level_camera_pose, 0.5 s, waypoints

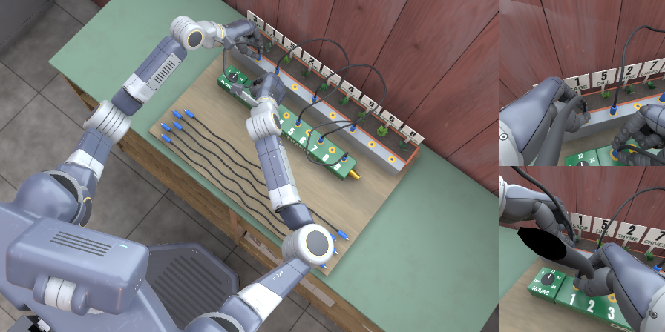R 24 1274 598, -38 83 41, 63 -9 77, 0, tips 16 38 125, 18 54 127, 6 45 63, -10 43 56, -22 42 51. L 30 1244 683, 48 84 -24, -58 10 -81, 0, tips 16 -38 124, 16 -55 126, 7 -45 63, -10 -42 56, -22 -42 51. Base. Camera 1363, 1 96 28, 100 -1 0
R506818399462583541563491577000t500500500i500500500m500500500r500500500l500500500 L508811421548584476442510419000t500500500i500500500m500500500r500500500l500500500 B500500500

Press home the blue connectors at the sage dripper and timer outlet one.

R507823400462584540563491577000t500513496i501485495r500501500 L507816421547585475442508419000t500489496i502512495r500498499l501501500
